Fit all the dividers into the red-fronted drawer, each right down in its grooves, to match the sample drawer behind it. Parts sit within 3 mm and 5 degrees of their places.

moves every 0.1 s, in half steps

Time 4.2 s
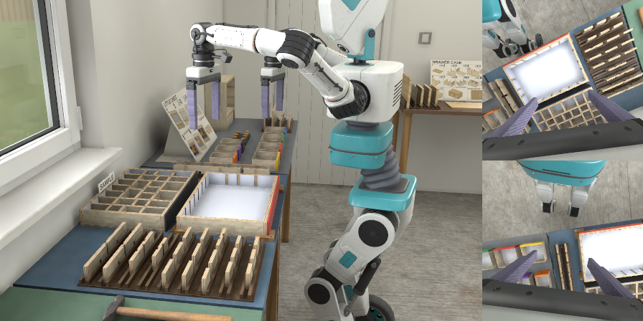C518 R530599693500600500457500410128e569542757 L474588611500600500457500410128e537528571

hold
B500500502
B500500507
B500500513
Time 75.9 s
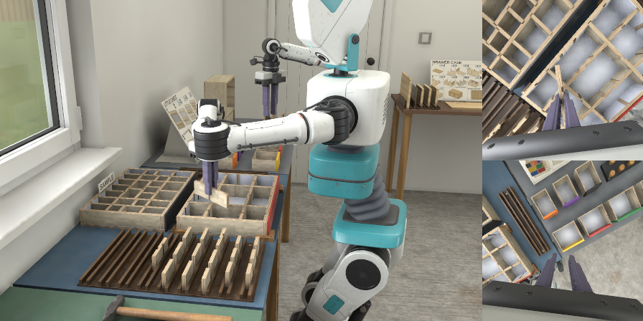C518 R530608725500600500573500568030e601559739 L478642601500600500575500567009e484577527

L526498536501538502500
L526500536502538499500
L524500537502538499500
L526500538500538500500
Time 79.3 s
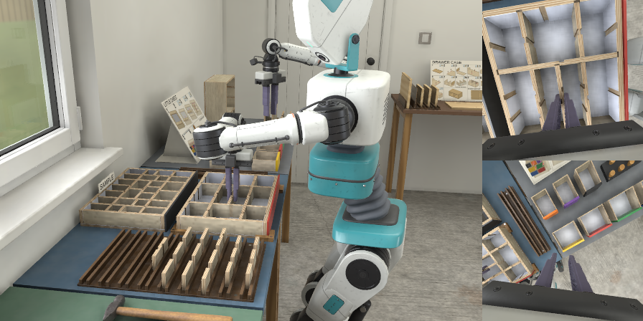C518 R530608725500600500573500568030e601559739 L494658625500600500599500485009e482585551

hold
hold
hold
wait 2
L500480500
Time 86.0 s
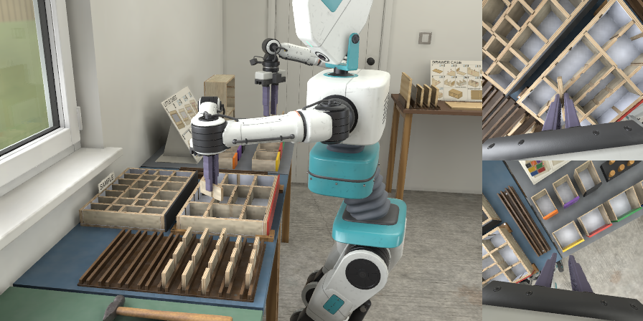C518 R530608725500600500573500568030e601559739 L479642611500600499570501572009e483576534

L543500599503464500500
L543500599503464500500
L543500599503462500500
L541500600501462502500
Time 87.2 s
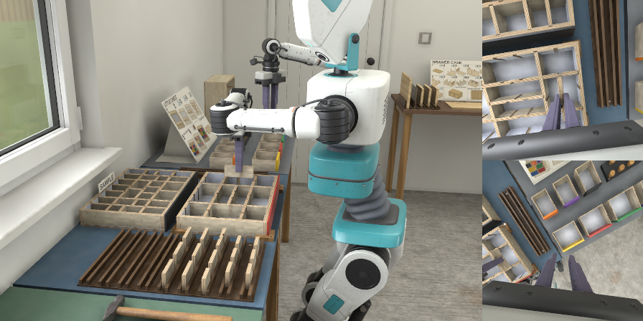C518 R530607725500600500573500568030e601559739 L500644660500600500515500599009e490578586

hold
L500500500
hold
L500504500
L500510500
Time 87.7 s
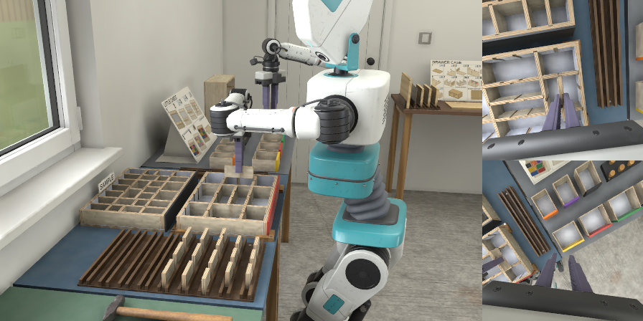C518 R530608725500600500573500568030e601559739 L500645660500600500515500599009e490578586

L500516500
L500520500
hold
L500504500
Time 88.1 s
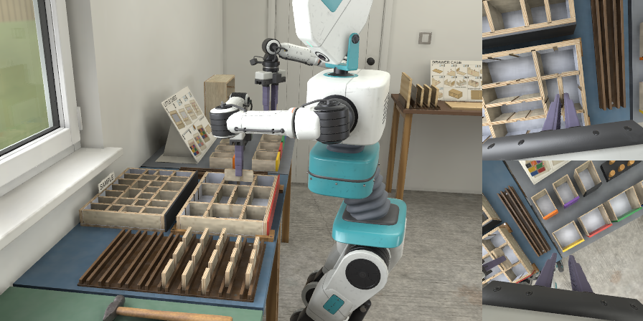C518 R530608725500600500573500568030e601559739 L500648660500600500516500599009e490580585

hold
hold
L499518498
L500538500
L500546500
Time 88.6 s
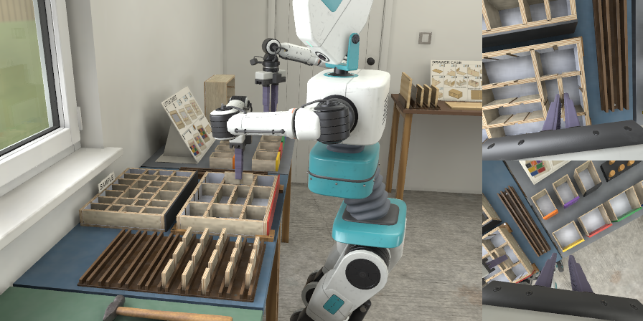C518 R530608725500600500573500568030e601559739 L499651660500600500515500599009e491582585

L500542500
L500526500
hold
hold
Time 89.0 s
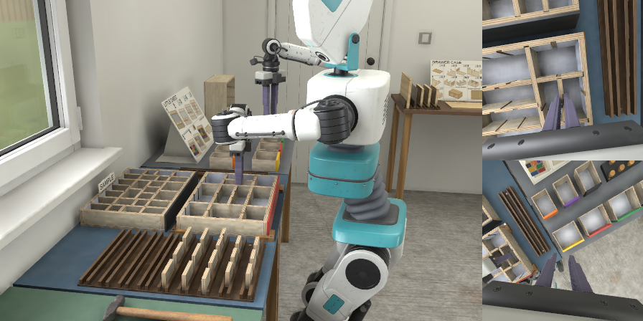C518 R530607725500600500573500568030e601559739 L499658660500600500516500599009e491585586

L500502500500500500521
hold
hold
hold
hold
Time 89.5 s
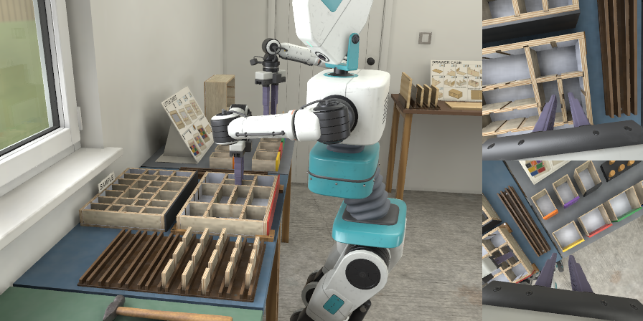C518 R530608725500600500573500568030e601559739 L500658660500600500516500599030e491585586

hold
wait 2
L500478500
L498458497
L492452481500508500500
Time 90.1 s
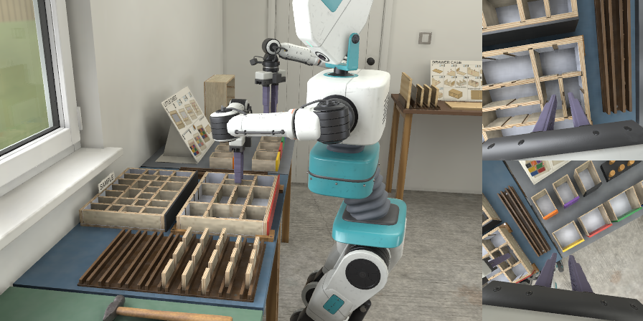C518 R530608725500600500573500568030e601559739 L499654660500600500516500599030e491583585

L486456460500518500500
L477472439500528500500
L471492421500534500500
L469500412499538498500
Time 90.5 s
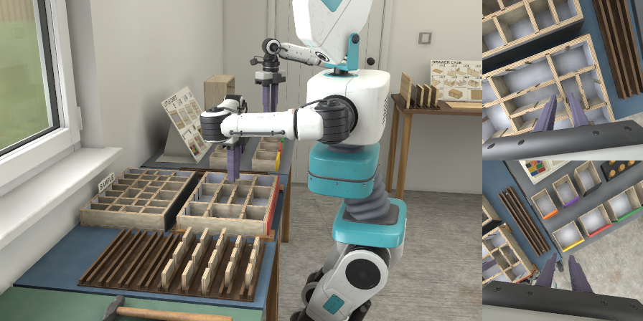C518 R530608725500600500573500568030e601559739 L494647644500600501538500592030e485579572

L469500412499538498500
L468500415499538498500
L467500414497538500500
L469500412497538500500
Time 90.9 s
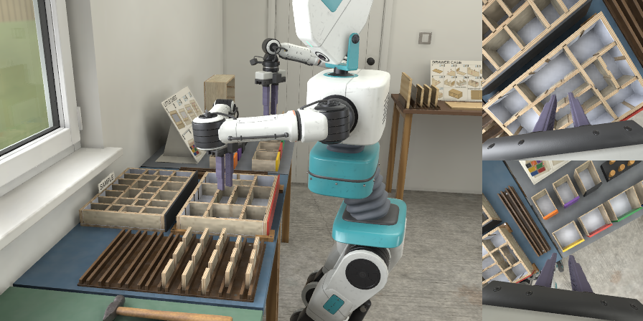C518 R530608725500600500573500568030e601559739 L487647625500600500564500577030e481579552

L469500412500538500500
L469502412500538500500
L470502414499538498500
L468500415497538500500
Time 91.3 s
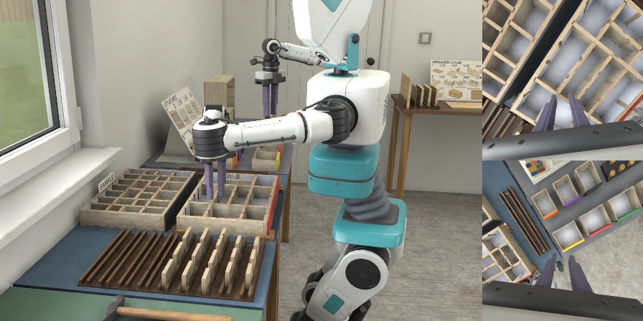C518 R530608725500600500573500568030e601559739 L481648608500600501581500558030e483578532

L467500414497538500500
L469500412499538498500
L469500412500538500500
L467500414498538501500
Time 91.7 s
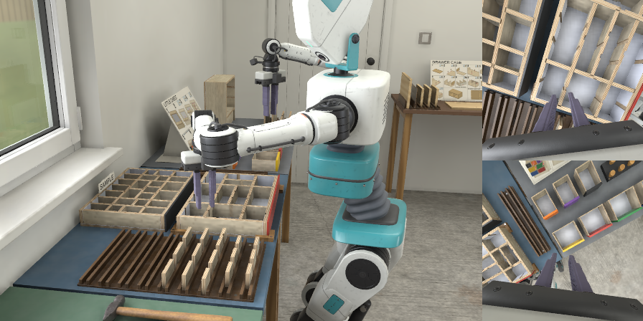C518 R530608725500600500573500568030e601559739 L473647586500600501596500528030e490577514

L468500415497538500500
L470500414499538498500
L469502412500538500500e541488442
L470506417498538501500
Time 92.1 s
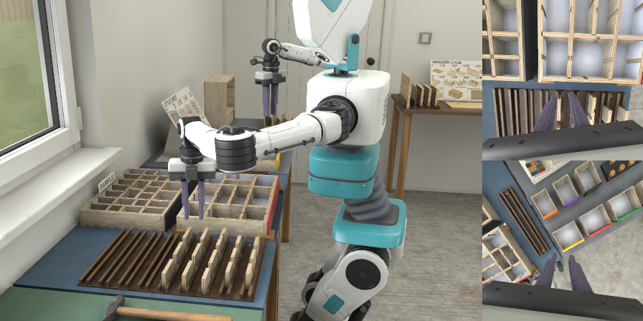C518 R530608725500600500573500568030e601559739 L467648566500600501600500500030e499575500

R500500500 L473510427498534501500
L483512452500522500500
L491512479500510500500
L498508494
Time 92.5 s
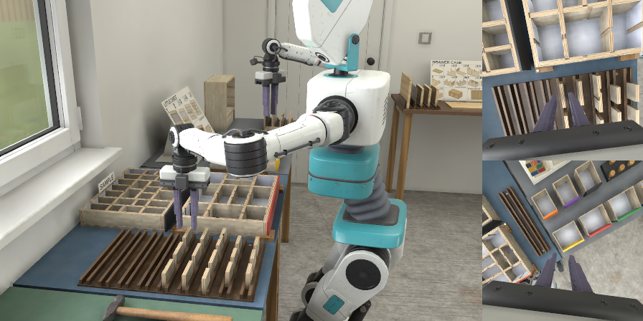C518 R530608725500600500573500568030e601559739 L464650557500600501599500485030e504575494

hold
hold
L500506500
L500516500
L500528500
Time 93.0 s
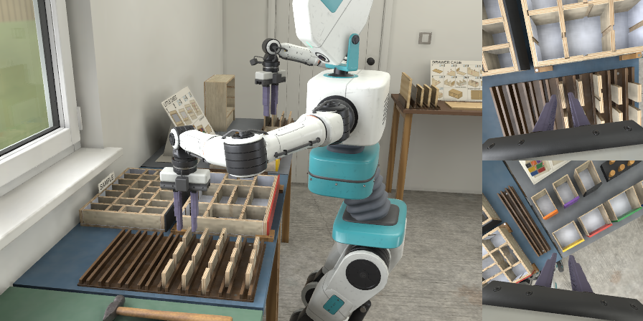C518 R530608725500600500573500568030e601559739 L464652557500600500599500485030e504576494

L500534500
L500530500
L498520501
L500510500
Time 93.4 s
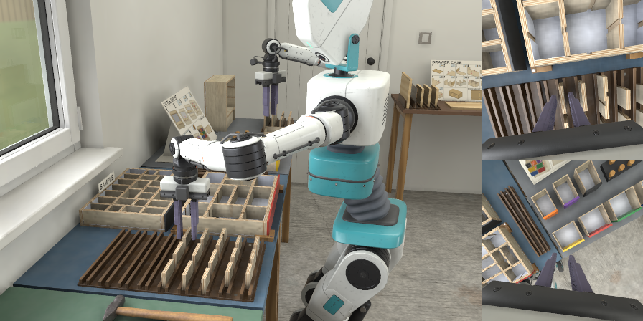C518 R530608725500600500573500568030e601559739 L464658557500600500599500485030e504578495

hold
hold
L500500500500500500470
hold
hold
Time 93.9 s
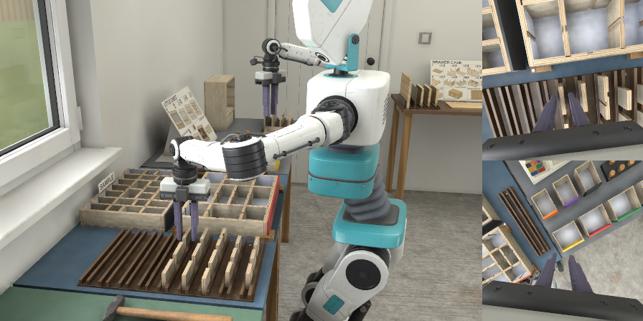C518 R530608725500600500573500568030e601559739 L464659557500600500599500485028e504578495

hold
hold
hold
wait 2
L500476500
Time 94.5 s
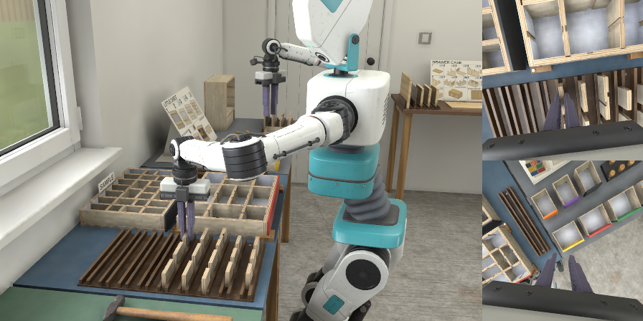C518 R530608725500600500573500568030e601559739 L464659557500600500599500485009e504578495

L498452501
L501432507500496500500
L502424516499492498500
L507446541499482498500
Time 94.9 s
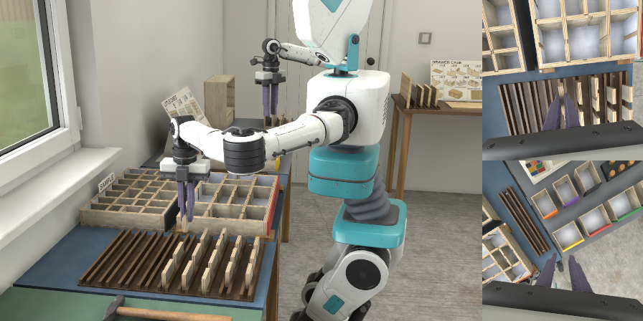C518 R530608725500600500573500568030e601559739 L464643560500600500600500490009e503575495

L510476567499472498500e461490544
L511494581500466500500e455490556
L512500585500464500500e458500559
L512500585501464502500e460502562
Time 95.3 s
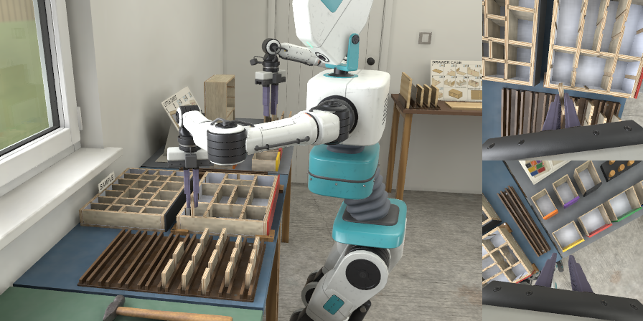C518 R530608725500600500573500568030e601559739 L466642578500600499599500516009e494573507

L512500585501464502500
L513500587502464499500
L513502587502464499500
L512500585501464502500
